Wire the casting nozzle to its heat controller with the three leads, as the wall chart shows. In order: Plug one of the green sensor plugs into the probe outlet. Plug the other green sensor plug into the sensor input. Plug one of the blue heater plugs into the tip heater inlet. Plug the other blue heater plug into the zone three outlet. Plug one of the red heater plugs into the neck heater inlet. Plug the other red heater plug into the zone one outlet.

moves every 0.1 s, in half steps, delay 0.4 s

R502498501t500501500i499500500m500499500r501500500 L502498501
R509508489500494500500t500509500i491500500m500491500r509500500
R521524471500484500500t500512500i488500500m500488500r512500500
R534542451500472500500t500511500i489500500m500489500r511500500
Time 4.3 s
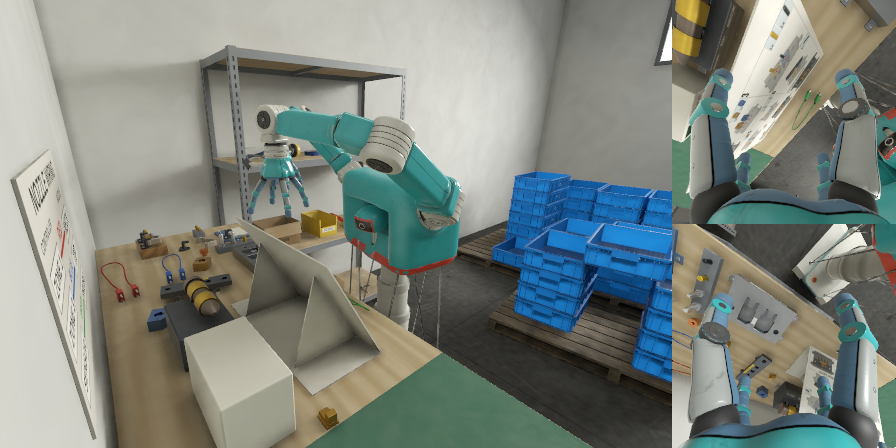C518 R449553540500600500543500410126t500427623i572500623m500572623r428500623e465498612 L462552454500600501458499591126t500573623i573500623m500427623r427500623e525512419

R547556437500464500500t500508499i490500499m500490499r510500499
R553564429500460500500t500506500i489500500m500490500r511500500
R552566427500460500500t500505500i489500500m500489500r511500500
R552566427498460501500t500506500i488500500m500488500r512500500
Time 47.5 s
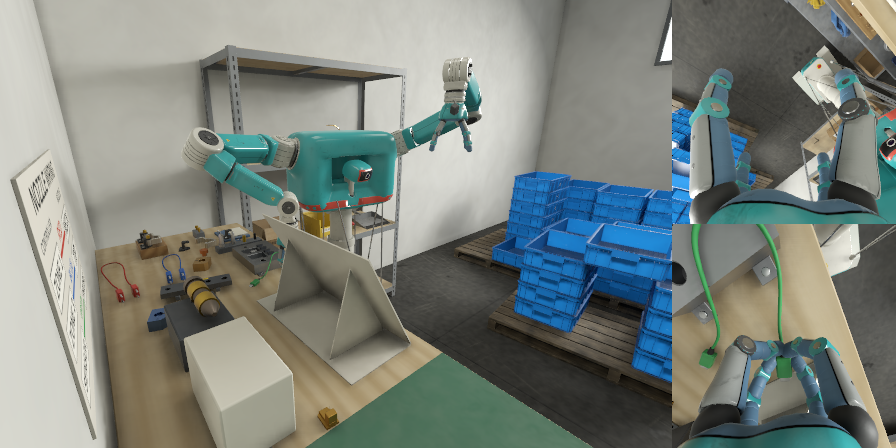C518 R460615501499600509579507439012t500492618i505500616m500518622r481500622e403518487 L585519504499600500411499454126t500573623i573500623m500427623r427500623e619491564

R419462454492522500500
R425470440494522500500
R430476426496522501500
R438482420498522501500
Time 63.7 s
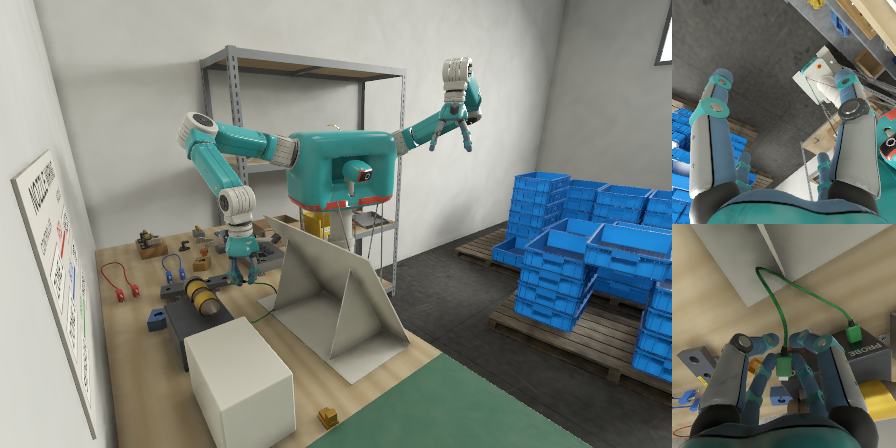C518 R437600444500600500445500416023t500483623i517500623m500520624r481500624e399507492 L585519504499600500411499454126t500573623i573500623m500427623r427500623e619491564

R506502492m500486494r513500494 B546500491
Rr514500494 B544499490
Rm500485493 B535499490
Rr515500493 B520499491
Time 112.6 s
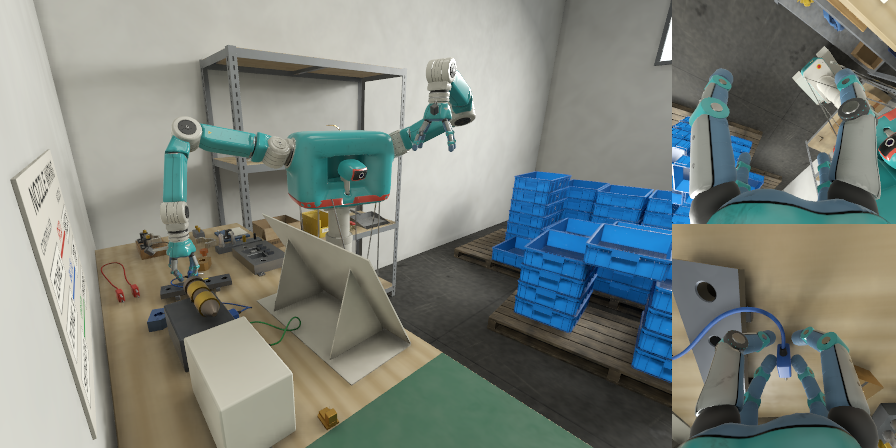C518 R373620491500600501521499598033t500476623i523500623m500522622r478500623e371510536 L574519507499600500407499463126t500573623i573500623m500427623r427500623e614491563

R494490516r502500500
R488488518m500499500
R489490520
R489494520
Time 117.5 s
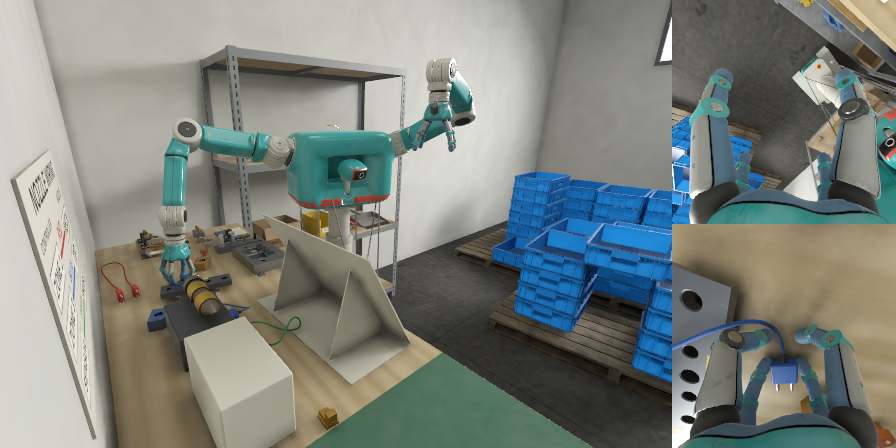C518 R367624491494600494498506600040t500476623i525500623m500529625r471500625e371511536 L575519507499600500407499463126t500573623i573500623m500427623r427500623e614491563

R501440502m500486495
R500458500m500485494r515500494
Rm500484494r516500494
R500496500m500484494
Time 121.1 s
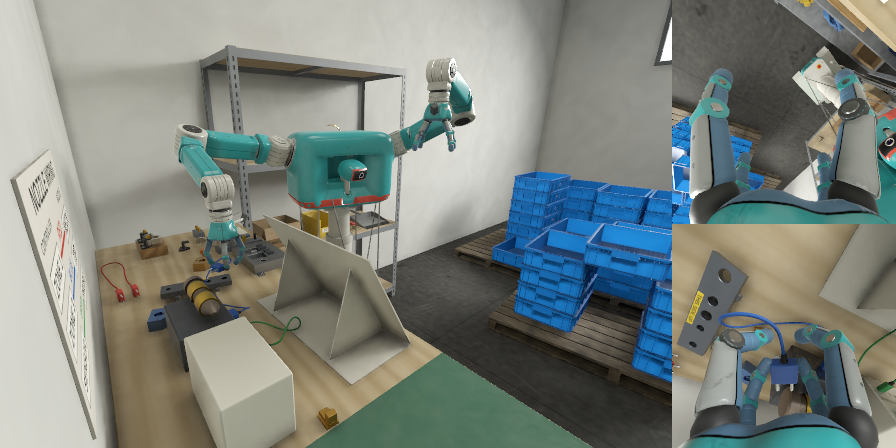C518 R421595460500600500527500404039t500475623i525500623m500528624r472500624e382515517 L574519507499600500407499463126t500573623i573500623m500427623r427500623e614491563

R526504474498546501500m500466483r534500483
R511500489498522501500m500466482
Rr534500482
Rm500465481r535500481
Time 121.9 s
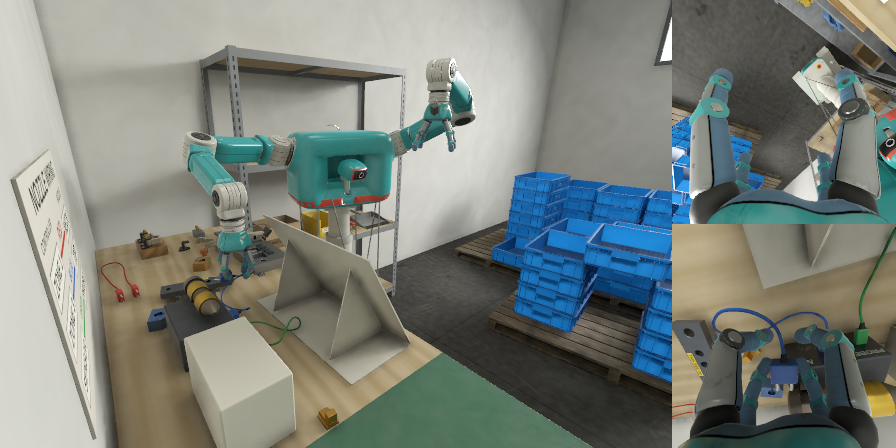C518 R431598449500600500465500406039t500475623i525500623m500528624r472500624e393520506 L574519507499600500407499463126t500573623i573500623m500427623r427500623e614491563

R510504491500552500500r536500480
R510504491500552500500
R510502493500552500500
R509502493500548500500m500464479
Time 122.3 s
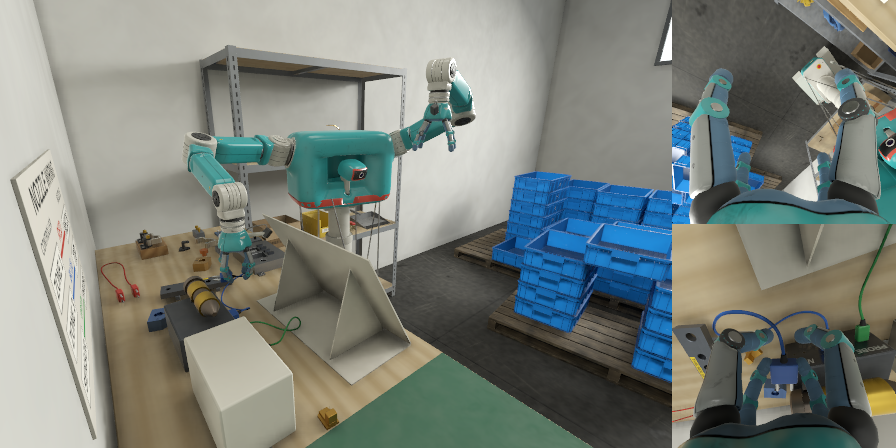C518 R432599448500600500456500410039t500475623i525500623m500528624r472500624e393520505 L574519507499600500407499463126t500573623i573500623m500427623r427500623e614491563

R505500496498530501500
Rr536500479
hold
hold
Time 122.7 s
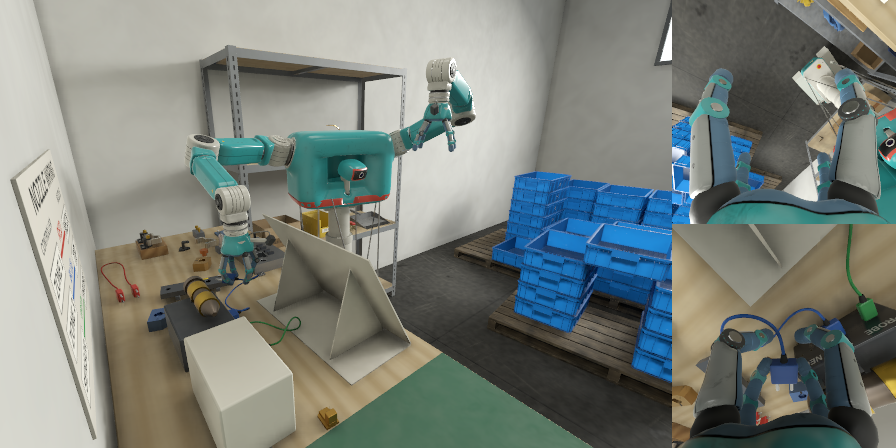C518 R434600446500600500426500433039t500475623i525500623m500528624r472500624e396522503 L574519507499600500407499463126t500573623i573500623m500427623r427500623e614491563

hold
B501500500
B508500503
B522500509
R501500496502500499500 B536501517
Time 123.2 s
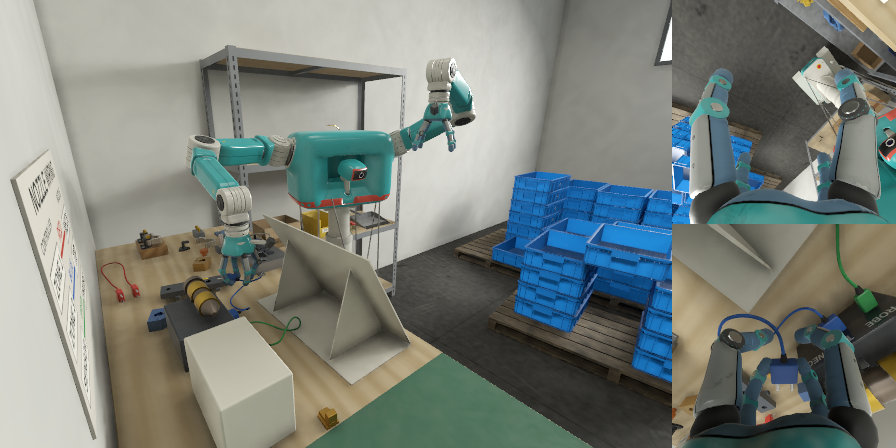C518 R435600446499600500420499440039t500475623i525500623m500528624r472500624e396522503 L574519507499600500407499463126t500573623i573500623m500427623r427500623e614491563

R506502492502500499500 B548501524
B555501526
B557501527
R499496502 L499496504 B554502522
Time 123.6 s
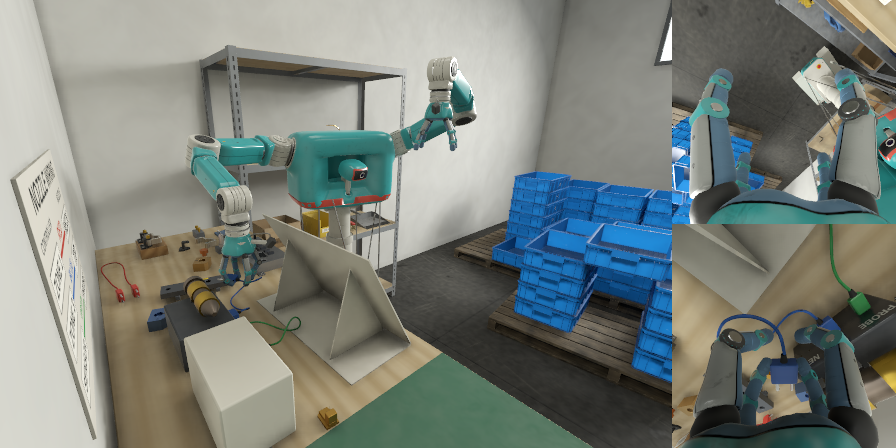C518 R437600442500600499420499439039t500475623i525500623m500528624r472500624e398522498 L576518505499600499407499462126t500573623i573500623m500427623r427500623e616491560

B547503515
L497496505 B535504508
B521505498
hold
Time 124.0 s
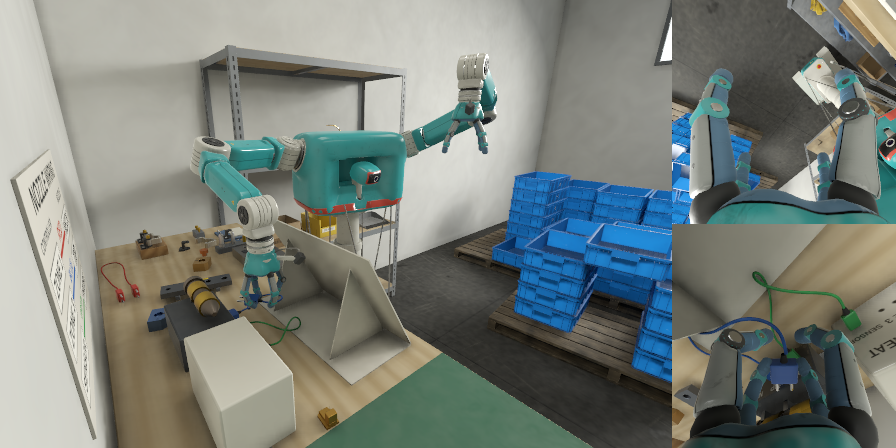C518 R459601416500600500426500433039t500475623i525500623m500528624r472500624e415522470 L593519488499600500411499455126t500573623i573500623m500427623r427500623e627491548

hold
hold
hold
hold
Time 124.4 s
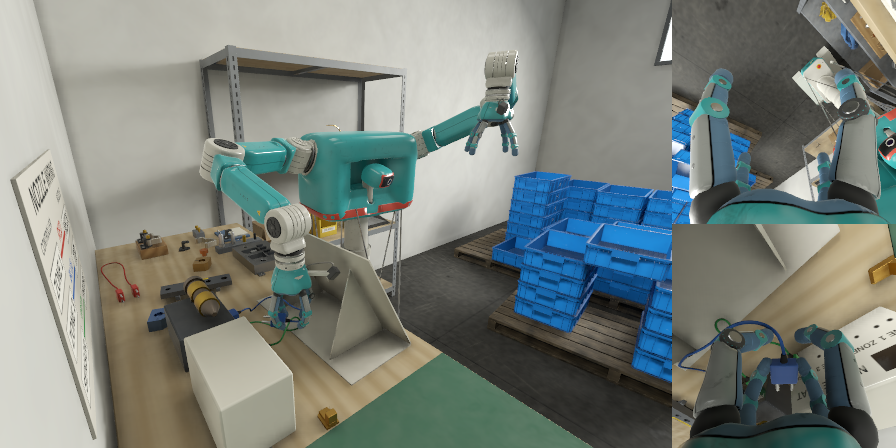C518 R475601399499600500429500429039t500475623i525500623m500528624r472500624e428522451 L605520478499600500413499450126t500573623i573500623m500427623r427500623e635491541

hold
hold
hold
hold
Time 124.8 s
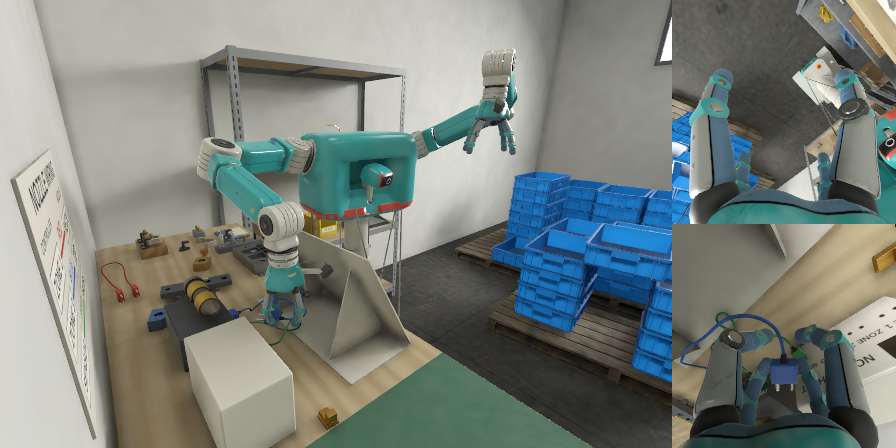C518 R472600400500600500428500431039t500475623i525500623m500528624r472500624e427522452 L603519478499600500412499452126t500573623i573500623m500427623r427500623e635491538

hold
B500500500
hold
R502500499500492500500
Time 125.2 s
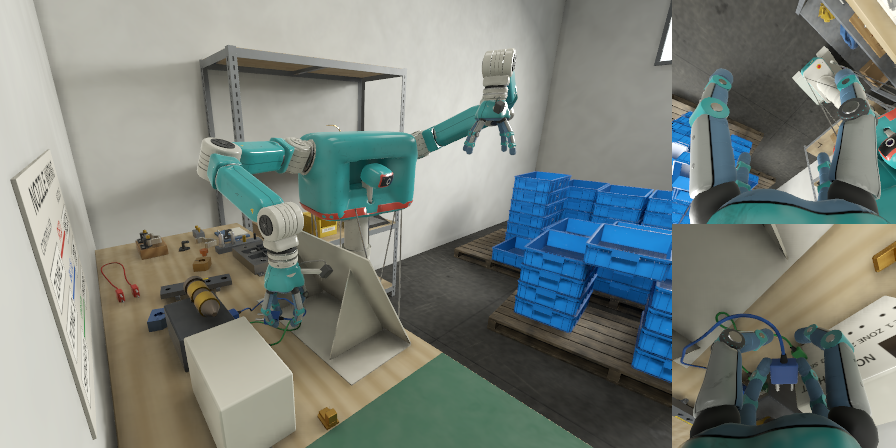C518 R471600400500600500428500431039t500475623i525500623m500528624r472500624e426522452 L603519478499600500412499452126t500573623i573500623m500427623r427500623e635491538

R506510490500470500500
R511520480500448500500
R514524475500438500500
R514526475500438500500
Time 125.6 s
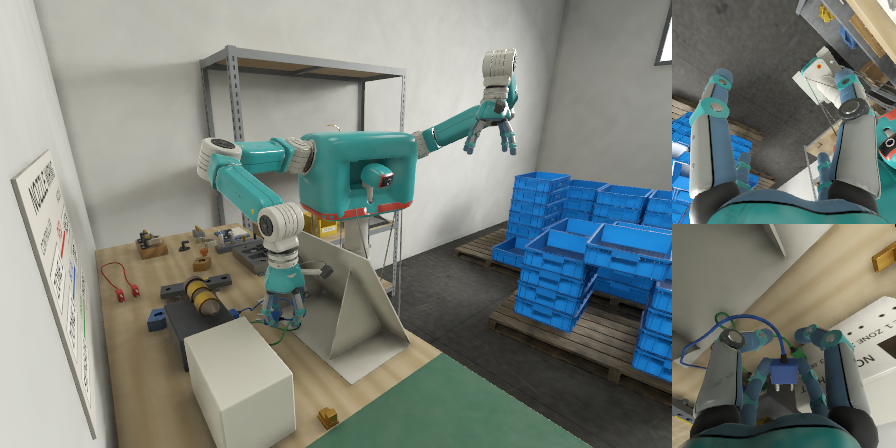C518 R471600400500600500428500431039t500475623i525500623m500528624r472500624e426522452 L603519477499600500412499452126t500573623i573500623m500427623r427500623e635491538

R511530480500442500500
R510534485500452500500
R506542490
R501542498500498500500
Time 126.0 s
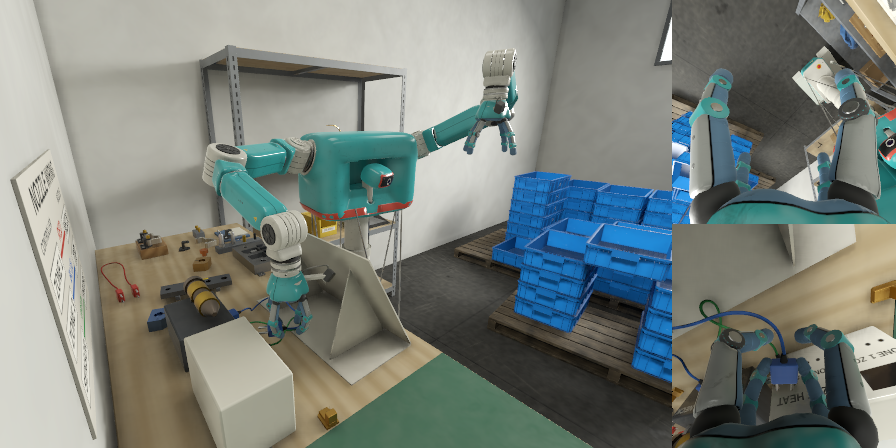C518 R474604396500600500453500412039t500475623i525500623m500528624r472500624e431526450 L603519477499600500412499452126t500573623i573500623m500427623r427500623e635491538

R500526500
hold
hold
hold
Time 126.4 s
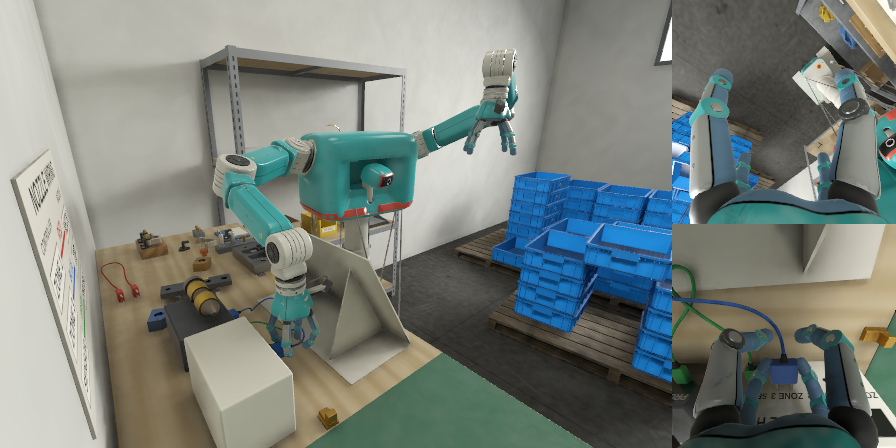C518 R476612393500600501484501401039t500475623i525500623m500528624r472500624e436533448 L603519477499600500412499452126t500573623i573500623m500427623r427500623e635491538

R499496502
hold
hold
hold
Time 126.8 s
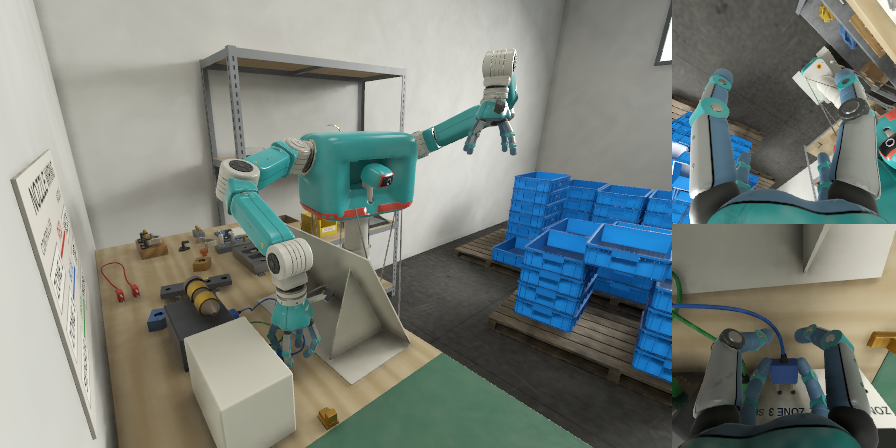C518 R476616393500600501482501402039t500475623i525500623m500528624r472500624e438535448 L603519477499600500412499452126t500573623i573500623m500427623r427500623e635491538

R497500497498498501500
R493502491498496499500
R492500492498496499500
R490498494
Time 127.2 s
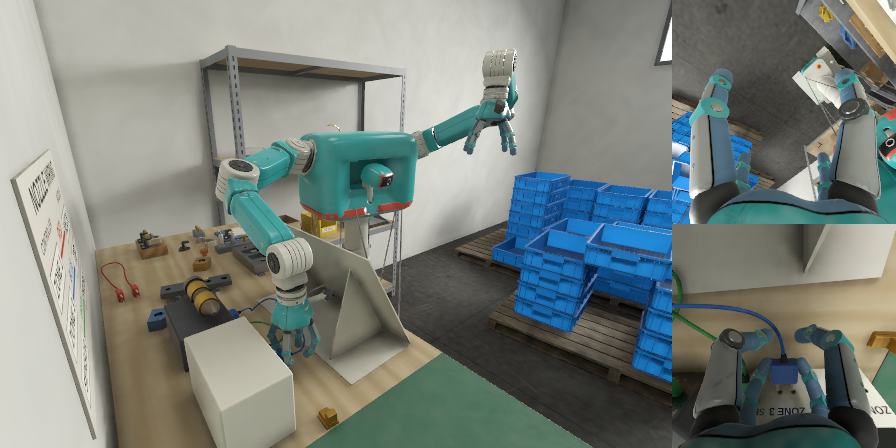C518 R476616393500600501482501402039t500475623i525500623m500528624r472500624e437535448 L603519477499600500412499452126t500573623i573500623m500427623r427500623e635491538

R491498496
R493496496
R495494497
R495492497
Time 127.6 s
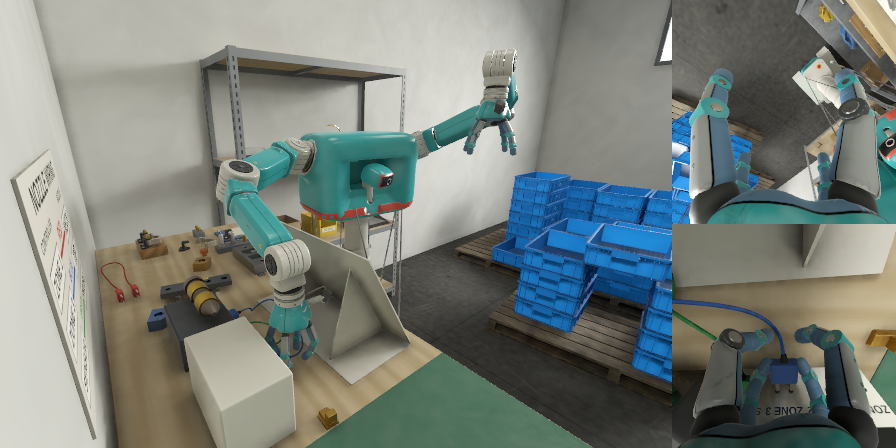C518 R475617391500600500484500401039t500475623i525500623m500528624r472500624e437536448 L603519477499600500412499452126t500573623i573500623m500427623r427500623e635491538

hold
hold
hold
hold
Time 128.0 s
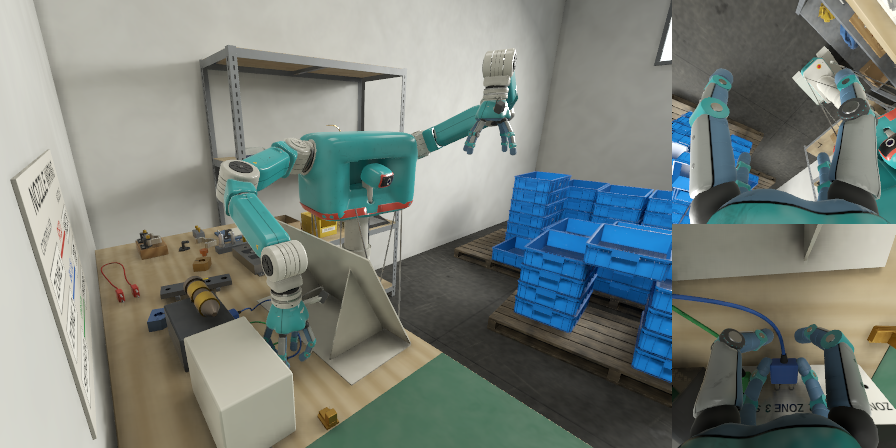C518 R474617390500600500484500401039t500475623i525500623m500528624r472500624e437536448 L603519477499600500412499452126t500573623i573500623m500427623r427500623e635491538

hold
hold
hold
hold
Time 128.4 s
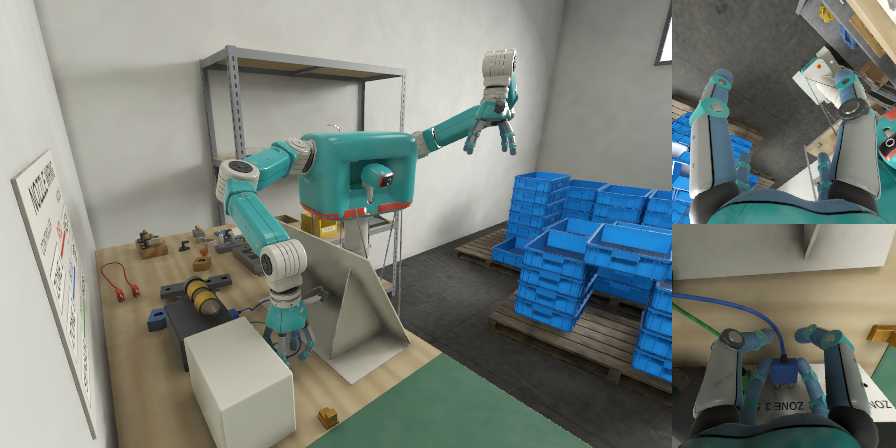C518 R474616390500600500484500401039t500475623i525500623m500528624r472500624e437536448 L603519477499600500412499452126t500573623i573500623m500427623r427500623e635491538

hold
R490496494495500505500
R483498490493500510500e505490496
R478500488491500513500
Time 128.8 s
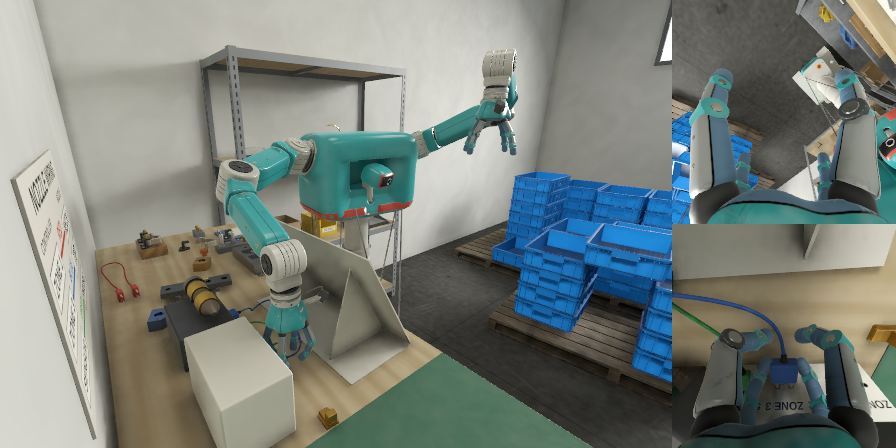C518 R473616390500600500484500401039t500475623i525500623m500528624r472500624e437536448 L603519477499600500412499452126t500573623i573500623m500427623r427500623e635491538

R473498485489500513500
R473500487491500511500
R468500482489500513500
R468500482
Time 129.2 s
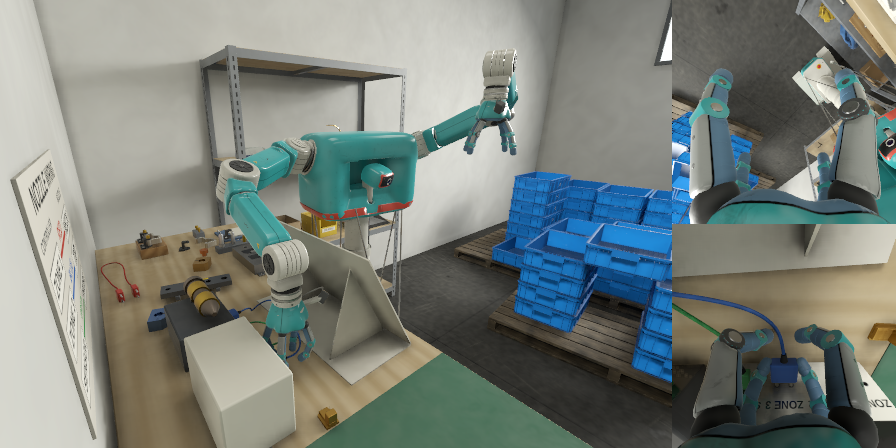C518 R473617390498600498485498401039t500475623i525500623m500528624r472500624e438535448 L603519478499600500412499452126t500573623i573500623m500427623r427500623e635491538

hold
hold
R466498482
R462498482
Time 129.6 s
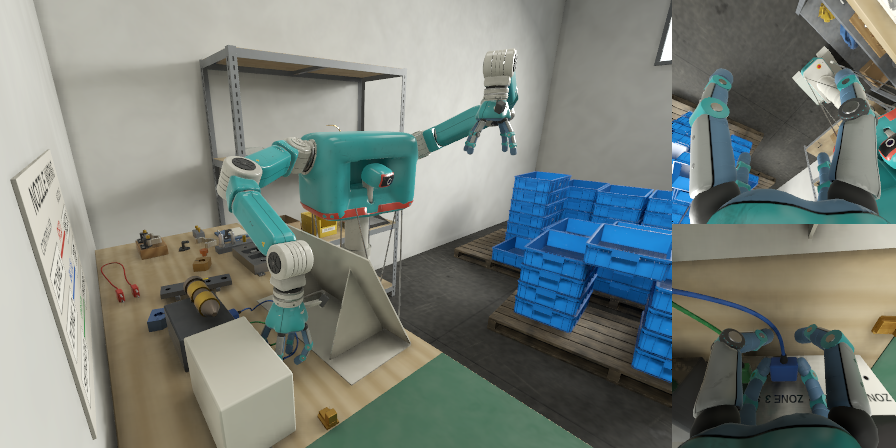C518 R471617389490599492486491401038t500475623i525500623m500528623r472500624e438534447 L603519478499600500412499452126t500573623i573500623m500427623r427500623e635491538

hold
hold
hold
hold
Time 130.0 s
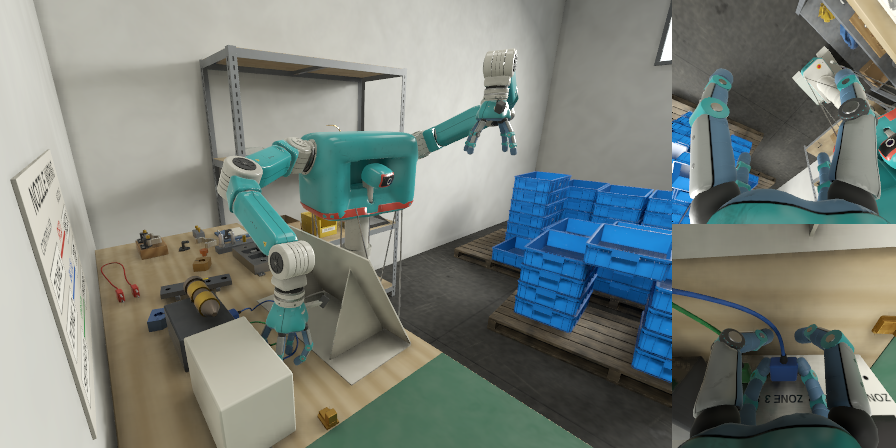C518 R471617389490599492486490401038t500475623i525500623m500527623r472500624e438534447 L603519478499600500412499452126t500573623i573500623m500427623r427500623e635491538

R491496498
R501496502
hold
R501496502
